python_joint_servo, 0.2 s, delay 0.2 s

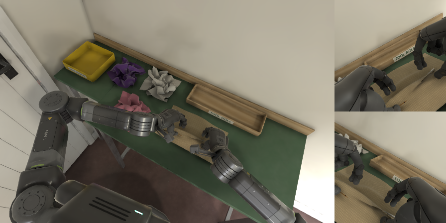R joints 88 44 -79 121 44 -65 77, 525 -63 48, 13 30 -94, 97 16 19, 26, tips 15 26 125, 24 68 126, 6 68 125, -10 40 66, -21 39 60. L joints 91 43 -82 122 43 -64 80, 518 51 47, 13 -31 -94, -97 17 -19, 26, tips 16 -27 124, 24 -68 125, 6 -67 125, -10 -40 66, -21 -39 60. Torso joints 174. Base. Camera 164 -59 775, 47 23 -85, 49 -87 4
right.servo_j([1.536, 0.775, -1.375, 2.111, 0.764, -1.133, 1.344])
right.gripper.move(0.026)
right.move_thumb(0.015, 0.026, 0.125)
right.move_index(0.024, 0.068, 0.126)
right.move_middle(0.006, 0.068, 0.125)
right.move_ring(-0.010, 0.040, 0.066)
right.move_little(-0.021, 0.039, 0.060)
left.servo_j([1.583, 0.755, -1.436, 2.125, 0.754, -1.124, 1.400])
left.gripper.move(0.026)
left.move_thumb(0.016, -0.027, 0.124)
left.move_index(0.024, -0.068, 0.125)
left.move_middle(0.006, -0.067, 0.125)
left.move_ring(-0.010, -0.040, 0.066)
left.move_little(-0.021, -0.039, 0.060)
torso.move(0.174)
base.move(0.000, 0.000, 0.000)

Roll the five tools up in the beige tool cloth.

right.servo_j([1.528, 0.760, -1.376, 2.055, 0.765, -1.100, 1.313])
right.gripper.move(0.027)
right.move_ring(-0.010, 0.040, 0.065)
right.move_little(-0.022, 0.039, 0.059)
left.servo_j([1.575, 0.736, -1.435, 2.057, 0.760, -1.087, 1.362])
left.move_thumb(0.015, -0.026, 0.124)
left.move_middle(0.007, -0.068, 0.125)
left.move_little(-0.021, -0.040, 0.059)
